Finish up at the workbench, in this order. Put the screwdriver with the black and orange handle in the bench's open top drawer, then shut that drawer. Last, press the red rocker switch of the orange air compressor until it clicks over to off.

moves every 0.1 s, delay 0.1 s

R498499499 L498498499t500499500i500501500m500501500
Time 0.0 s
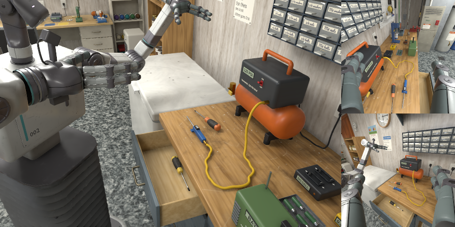C532 R466549375558507581581501442126t500425646i512574647m488574647e369612301 L522558526548529417413505451126t500575645i512426647m488426647e447622571

L499501499500500501500t500494500i500506500m500506500
L501506498500500502500t500488500i500512500m500512500
L504515497500501504500t500488500i500512500m500512500
L508525495501501507500t500490500i500511500m500511500
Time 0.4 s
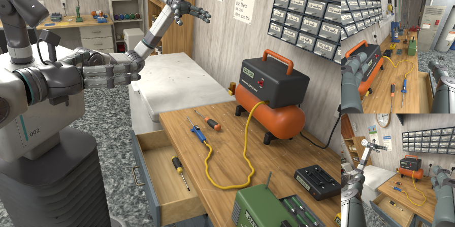C532 R466549375558507581581501442126t500425646i512574647m488574647e369612301 L522560526547530417413503451114t500566646i512435647m488435647e447623571

L512536494501501509500t500493500i500511500m500511500
L515544492501501512500t500495500i500511500m500511500
L516549492501502513500t500495500i500511500m500511500
L516551491502502513500t500494500i500511500m500511500
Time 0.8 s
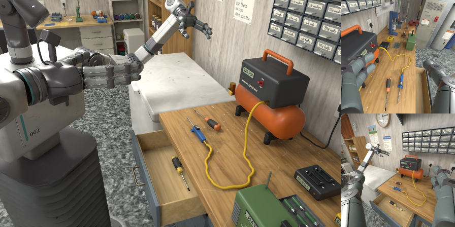C532 R466549375558507581581501442126t500425646i512574647m488574647e369612301 L528577523541537417412490453092t500557646i512448647m488448647e445627570

L514550491504501510500t500493500i500510500m500510500
L513550491507501508500t500492500i500505500m500505500e494502502
L512552491511501506500t500491500i500504500m500504500e494500503
L510550491513501503500t500491500e495499503
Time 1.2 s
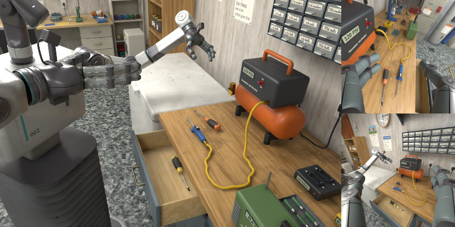C532 R466549375558507581581501442126t500425646i512574647m488574647e369612301 L535599520533548419414481454074t500549646i512458647m488458647e443630570

L509552491514501501500t500500499i500504500m500504500
L509552491515502501500t500492499i500510499m500510499
L508550491515502501500t500499500i500501500m500501500
L508551490514501501500t500494500i500502500m500502500
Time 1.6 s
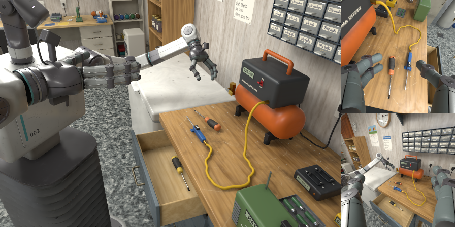C532 R466549375558507581581501442126t500425646i512574647m488574647e369612301 L539622517529565430413488453061t500542645i512464646m488464646e441630570

L507547490511500500500t500500501i500495500m500495500
L507544489509500500500t500500499
L505536489506501500500t500501500i500497500m500497500
L504528490
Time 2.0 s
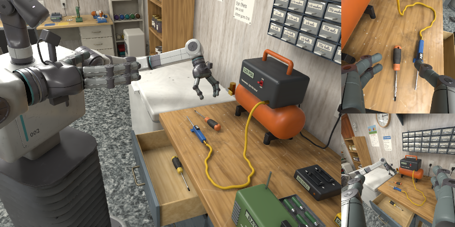C532 R466549375558507581581501442126t500425646i512574647m488574647e369612301 L543642513528575440412494452063t500541645i512461646m488461646e440630571

L502520492
L501512495
L500505497
hold
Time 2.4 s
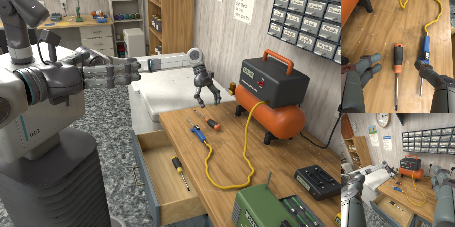C532 R466549375558507581581501442126t500425646i512574647m488574647e369612301 L544650510528576441412495453064t500541646i512460647m488460647e441631570

hold
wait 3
L497497500
L497496499
hold
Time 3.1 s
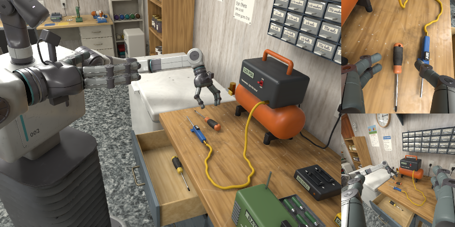C532 R466549375558507581581501442126t500425646i512574647m488574647e369612301 L544650510528576441412495452064t500541646i512460647m488460647e441631570

hold
hold
L500503498t500495500i500504500m500504500
L501509495i500505500m500505500
L502517491t500495500i500505500m500505500
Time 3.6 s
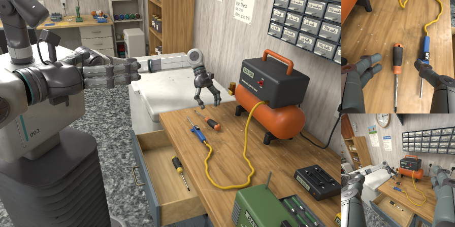C532 R466549375558507581581501442126t500425646i512574647m488574647e369612301 L544652509528576441412495452060t500539646i512462647m488462647e441631570

L504524488t500495500i500505500m500505500
L504525487t500499500i500501500m500501500
L503524489t500493499i500505499m500505499
L500522493t500497500i500502500m500502500
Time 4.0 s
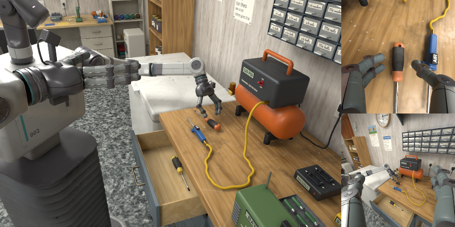C532 R466549375558507581581501442126t500425646i512574647m488574647e369612301 L546662504527576441412495452051t500535646i512466647m488466647e442632569

L499518497t500495499i500504499m500504499
L498513499t500488497i500510498m500510498
L498508499t500496500i500504500m500504500
Lt500493501i500507501m500507501
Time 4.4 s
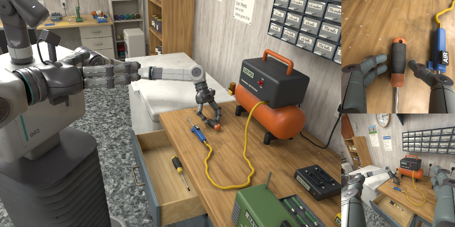C532 R466549375558507581581501442126t500425646i512574647m488574647e369612301 L547669503528576441412495452035t500525644i512473645m488473645e442635568

Lt500491501i500509501m500509501
L499498500t500490501i500511501m500511501
Lt500501500i500505500m500499500
Lt500492497i500505498m500506498
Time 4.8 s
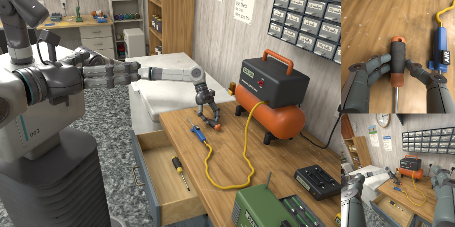C532 R466549375558507581581501442126t500425646i512574647m488574647e369612301 L546670503528576441412495452026t500521647i512479648m488478648e441635568

Lt500482492i500511495m500512495
Lt500475488i500516493m500518493
Lt500477489
Lt500477490i500517494m500519494
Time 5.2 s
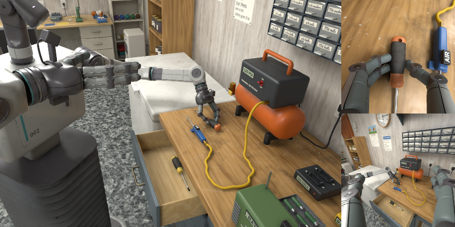C532 R466549375558507581581501442126t500425646i512574647m488574647e369612301 L547670503528576441412495452024t500520645i512479646m488478646e441635568

Lm500519493
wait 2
L500493499
L501487497
L502477492
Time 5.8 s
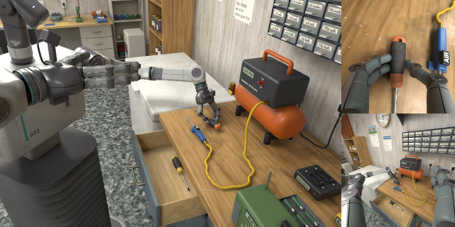C532 R466549375558507581581501442126t500425646i512574647m488574647e369612301 L547669503528576441412495452024t500519645i512479646m488478646e442635568

L501470487
L495469479501499500500
L489471470501498500500
L482477461501496499500
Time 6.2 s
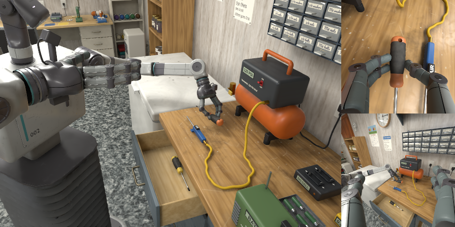C532 R466549375558507581581501442126t500425646i512574647m488574647e369612301 L547658496528576442413495452024t500519645i512479646m488478646e445630568

L477482455501496499500
L473485452502496499500
L472485452502496500500
L472486452502495500500
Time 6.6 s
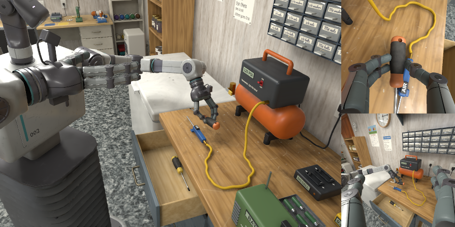C532 R466549375558507581581501442126t500425646i512574647m488574647e369612301 L538651478532577445416498446024t500519645i512479646m488478646e448625569

L471490454501495500500e520476496
L468495456501495499500e519488492
L465501458501496499500e518508485
L463507460502495500500e518525479
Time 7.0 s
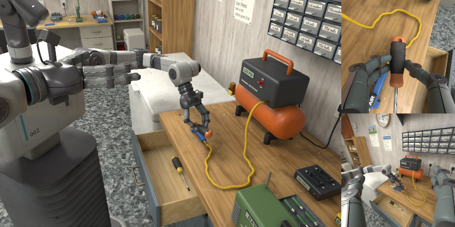C532 R466549374558507581581501442126t500425646i512574647m488574647e369612301 L526649459537578450420499440024t500519645i512479646m488478646e455617568

L463508460502495500500e518534472
L462509460502495500500e518539466
L463508461502495499500e517539461
L465508463502495499500
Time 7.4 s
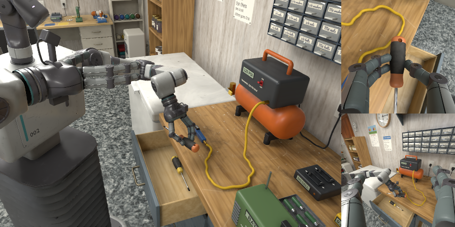C532 R466549374558507581581501442126t500425646i512574647m488574647e369612301 L512653442540580455424501435024t500519645i512479646m488478646e463628558

L469506466501496499500
L476504476501497500500
L484503485
L492501494
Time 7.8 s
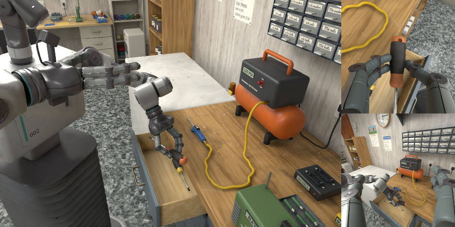C532 R466549374558507581581501442126t500425646i512574647m488574647e369612301 L501656430543580458428503431024t500519645i512479646m488478646e468641543

hold
hold
L500498501
hold
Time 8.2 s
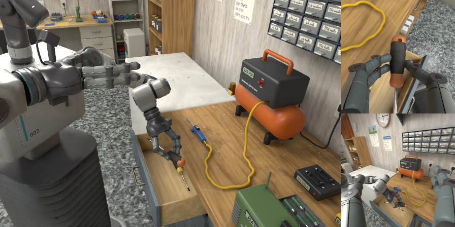C532 R466549374558507581581501442126t500425646i512574647m488574647e369612301 L499657428543580459428503431024t500519645i512479646m488478646e469642541

hold
L500499501
hold
hold
hold
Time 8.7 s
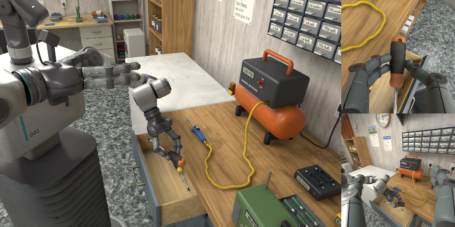C532 R466549374558507581581501442126t500425646i512574647m488574647e369612301 L500657428543580459428503431024t500519645i512479646m488478646e469642541

L498505502
L498512502501500500500
L497523503
L496533504501500500500
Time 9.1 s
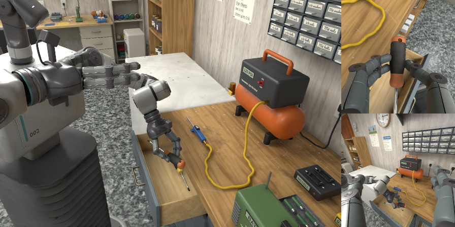C532 R466549374558507581581501442126t500425646i512574647m488574647e369612301 L499660429543580459428504431024t500519645i512479646m488478646e468642542

L495540505501500501500
L495541505502500501500e486508507
L496543506e486508507
L497541506501501500500e487507507
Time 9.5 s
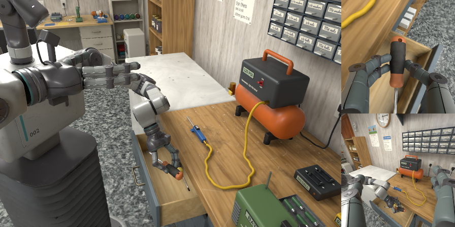C532 R466549374558507581581501442126t500425646i512574647m488574647e369612301 L498677430542582461428505431024t500519645i512479646m488478646e463644546

R499499501 L500543508
L504541509
L507540510
L507538511
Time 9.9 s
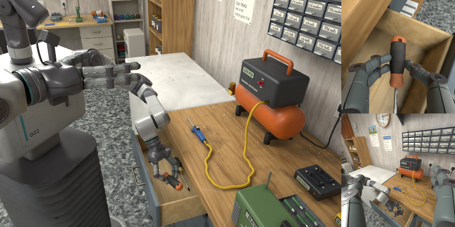C532 R466549374558507581581501442126t500425646i512574647m488574647e369612301 L499695433542582461427505432024t500519645i512479646m488478646e458646549

L508534512
L508531513
L507525510
L505520508
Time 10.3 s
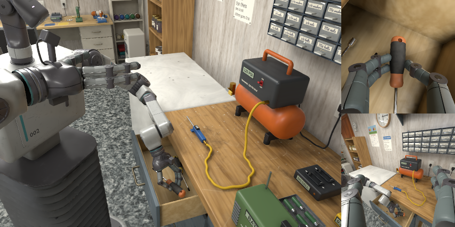C532 R466549374558507581581501442126t500425646i512574647m488574647e369612301 L502710438542582461427505432024t500519645i512479646m488478646e455646551

L502515504
L500512502
L499507500
L499504500
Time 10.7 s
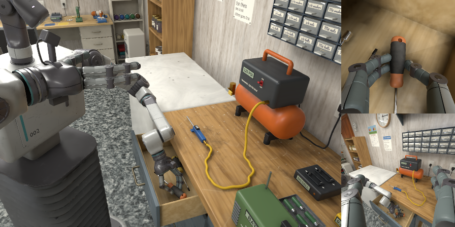C532 R466549374558507581581501442126t500425646i512574647m488574647e369612301 L503716440542582461427505432024t500519645i512479646m488478646e453647551

L499501500t500479491i500518493m500520492
hold
hold
L500499500500500500500
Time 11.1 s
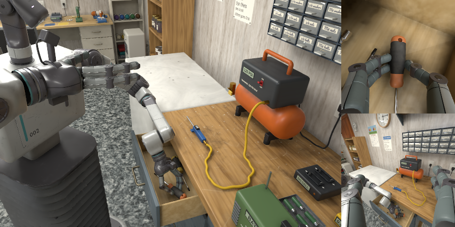C532 R466549374558507581581501442126t500425646i512574647m488574647e369612301 L503717440542582461427505432024t500520645i512480646m488478646e453648551

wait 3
Lt500486495i500511497m500512496
Lt500498500i500502500m500502500
Lt500501500i500499500m500499500
Lt500501500i500499500m500499500
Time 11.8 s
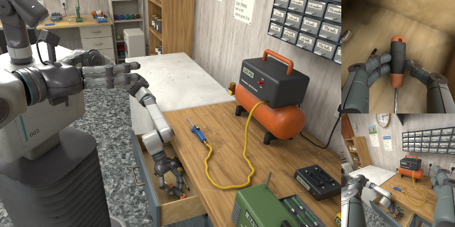C532 R466549374558507581581501442126t500425646i512574647m488574647e369612301 L503717440542582461427505432026t500521645i512479646m488477647e453648551

Lt500502500i500498500m500498500
Lt500502500i500498500m500498500
Lt500508500i500493500m500494500
Lt500509500i500492500
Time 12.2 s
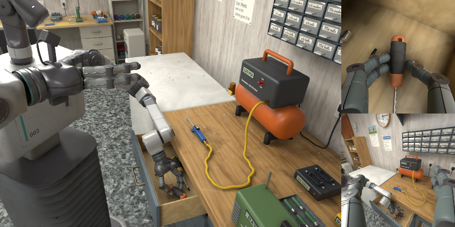C532 R466549374558507581581501442126t500425646i512574647m488574647e369612301 L504717440542582461427505432030t500523645i512477646m488475647e453648551

Lt500506500i500495500m500497500
hold
L499497501
L499494501
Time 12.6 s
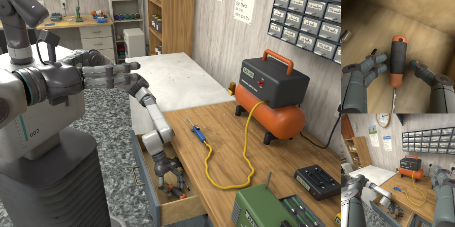C532 R466549374558507581581501442126t500425646i512574647m488574647e369612301 L504717440542582461427505432043t500530645i512470646m488471647e453648551

L498488500
L496479498
L493470495
L488464492
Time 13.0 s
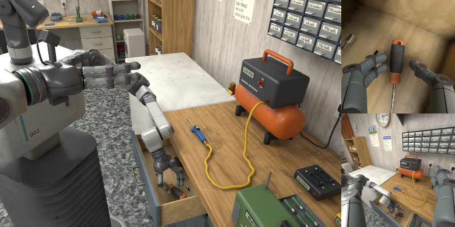C532 R466549374558507581581501442126t500425646i512574647m488574647e369612301 L502711439542582461427505432043t500530645i512470646m488471647e454646552

R499500501 L486461491
R499505503500499501500 L488458492
R499512507499498503500 L490456494500499501500
R499522512498497505500 L491456499500498503500
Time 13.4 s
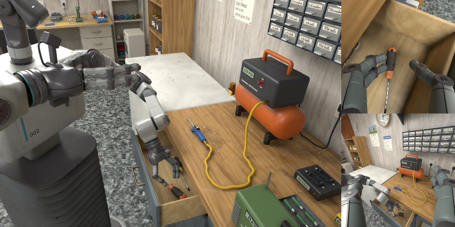C532 R466550375557508582582502442126t500425646i512574647m488574647e369612301 L498695435542582461427505432043t500530645i512470646m488471647e456644552

R500532516498495508500 L491458507499497506500
R500542520498494510500 L492460517497495510500
R500546523498494511500 L492463525496493513500
R500549525497493511500 L493465530495492515500
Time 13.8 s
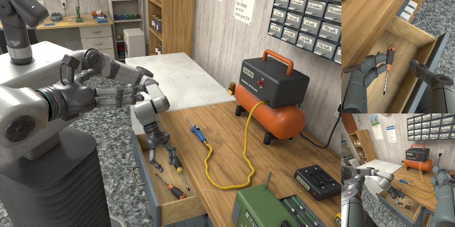C532 R466565382550516585585510448126t500425646i512574647m488574647e369616301 L494678440536585461431495427043t500530645i512470646m488471647e459638554

R501550524497493511500 L494465532495492516500
R501550524497493511500e508510504 L497466531496491515500e493446528
R500549524497493512500 L503465528497490510500e494440523
R500550523496493512500 L513464525499487504500
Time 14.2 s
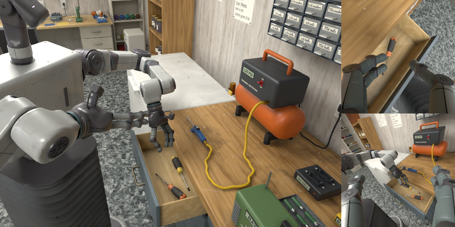C532 R466587392538527589587522456126t500425646i512574647m488574647e370621303 L492664452523588459444477420043t500530645i512470646m488471647e458618566

R500550522496493511500 L523464521501486498500
R499550522497493511500 L532464520503484494500
R496550522496494510500 L536464520503483492500e500496501
R493550522495495508500 L536464520503483492500e504523495
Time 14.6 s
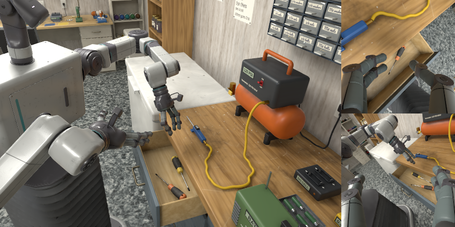C532 R466608402523536590587535464126t500425646i512574647m488574647e375626306 L503650461534588467462481410043t500530645i512470646m488471647e457595571

R490550522495495507500 L535464520504483492500e510536491
R487550521495495506500 L536463519504483491500e516539484
R486549519494495505500 L536466519505484491500
R485548519494496505500 L536464518505484491500
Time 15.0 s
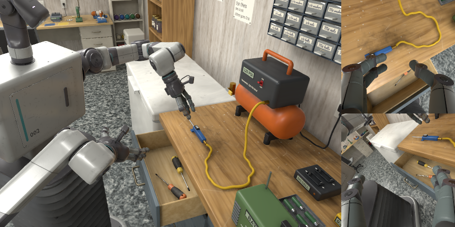C532 R462630411512545589585541468126t500425646i512574647m488574647e376631309 L519635470550584481483488402043t500530645i512470646m488471647e460606568

R485549519494496505500 L535465517505483491500
R485549519494496504500 L535465517504483491500
R485550520494495504500 L537464518504483491500
R485549520494496505500e506512510 L536464517504483491500
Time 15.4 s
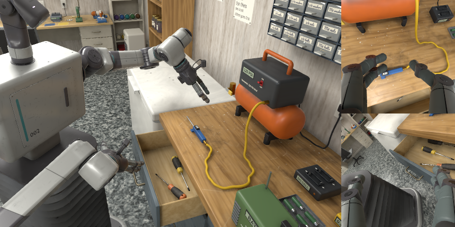C532 R456651419504552585585544469126t500425646i512574647m488574647e377637312 L535621478562578500505495400043t500530645i512470646m488471647e468613560

R485550520494496505500e507512511 L537464517505483491500e521489479
R485550520494496504500 L537465517505484491500e519477483
R487548519494496504500 L536468515504486492500e516475486
R491546518495497504500 L537474510502489494500e515480485
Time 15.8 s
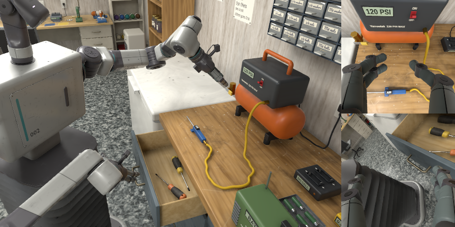C532 R450673427495559580583547471126t500425646i512574647m488574647e379643317 L551607486568570520528500404043t500530645i512470646m488471647e476609552

R497541515496498503500 L538481506501492495500e513482485
R502533512 L537489502e512489484
R504524509499499500500 L532493499e511495484
R504516506 L523496497
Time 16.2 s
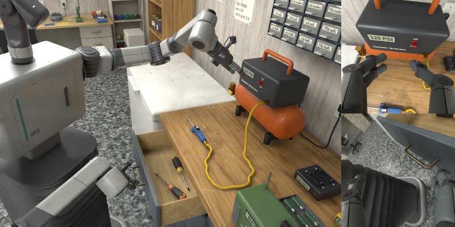C532 R449689433490562578582549471126t500425646i512574647m488574647e382649323 L567600489569567528538500407043t500530645i512470646m488471647e482602546

R504507502 L513496498
R501502501 L504497499
hold
hold
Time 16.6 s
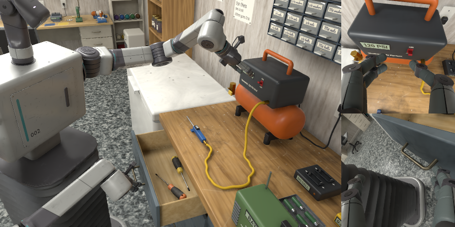C532 R451693434490563577583549472126t500425646i512574647m488574647e384651325 L573600488570566528537500407043t500530645i512470646m488471647e484602543

L498498499501500500500
hold
hold
hold
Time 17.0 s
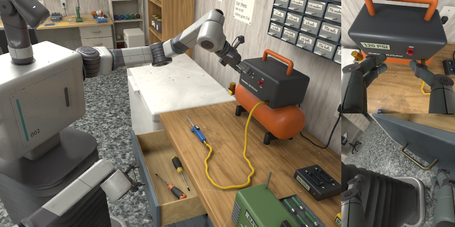C532 R451693434490563577583549471126t500425646i512574647m488574647e384651325 L573600488570566528537500407043t500530645i512470646m488471647e484602542

L498498500
R498498499 L497497499
R497497499
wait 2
R499499500
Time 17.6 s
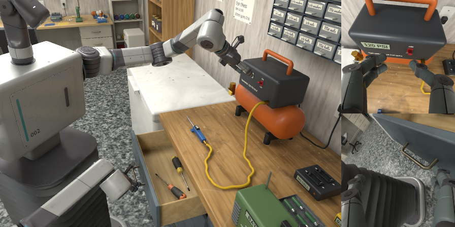C532 R450692434490563577583548471126t500425646i512574647m488574647e383651325 L572600488570566528537500407043t500530645i512470646m488471647e484602542

hold
R501499500
R504499501
R512499503500500499500
R519500505500500498500
R527502508500500495500
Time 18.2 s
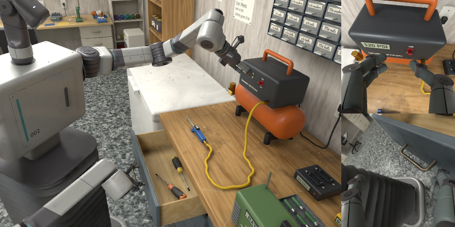C532 R453692435490563577583548472126t500425646i512574647m488574647e385651326 L572600488570566528537500407043t500530645i512470646m488471647e484602542

R533504510501501493500
R538505514501501491500i500507498
R539506515501501490500i500510497
R540507516501501489500i500512496
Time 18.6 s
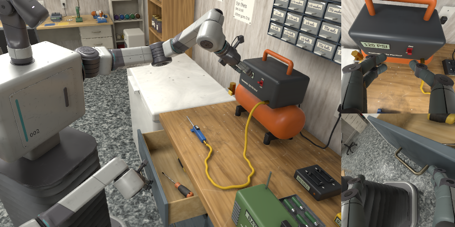C532 R465694438496563578586542471126t500425646i512566649m488574647e392652333 L572599487570566528537500407043t500530645i512470646m488471647e484602542

R541507515500500490500i500514495
R541507514500500490500i500515494
R539507514500501490500i500517493e522498524
R537507513500501491500i500518492
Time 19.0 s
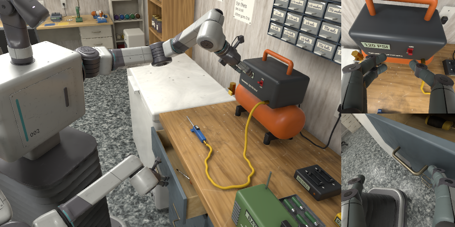C532 R481698445505562578590530470126t500425646i512566650m488574647e401654342 L572600488570566528537500407043t500530645i512470646m488471647e484602542

R535506511499501492500i500519492
R530506509499501493500i500519491
R525504507499501494500i500520491
R518501504i500519491
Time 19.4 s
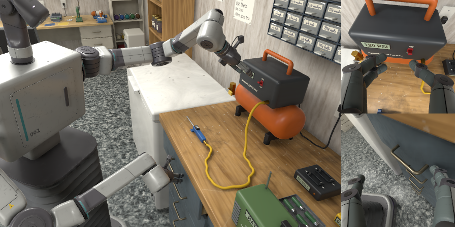C532 R495701450512562578593520469126t500425646i512570648m488574647e408653351 L572600488570566528537500407043t500530645i512470646m488471647e484601542

R513499503500501498500i500519491
R510499501500501498500
R509499501i500519491
R508499501i500519490
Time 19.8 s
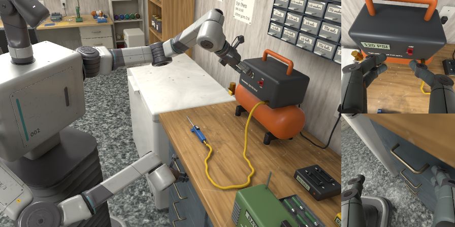C532 R500702452515562577593517468126t500425645i512571647m488574647e411653355 L572600488570566528537500407043t500530645i512470646m488471647e484601542

R508499502500500499500i500522489
R507499502i500524488
Ri500526488
Ri500528487
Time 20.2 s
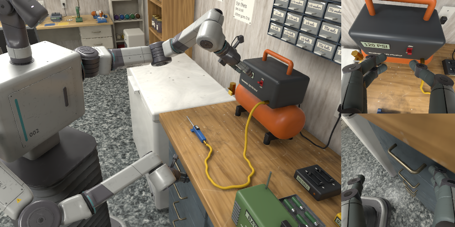C532 R502702451517562577593516467126t500425645i512567649m488574647e411652356 L572599487570566528537500407043t500530645i512470646m488471647e484601542

Ri500530486
Ri500531485
R501498501i500532483 L502500500
R496498499i500533481 L506502502
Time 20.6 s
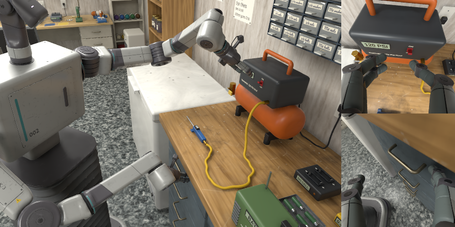C532 R501702451517562577593516466126t500425646i512567650m488574647e411652356 L572599488570566528537500407043t500530645i512470646m488471647e484602542

R486496494i500532480 L511503503
R475494489i500531479 L514504504
R465492487500499501500i500522483 L514503503
R458491487500499502500i500494503e477502472 L513503503
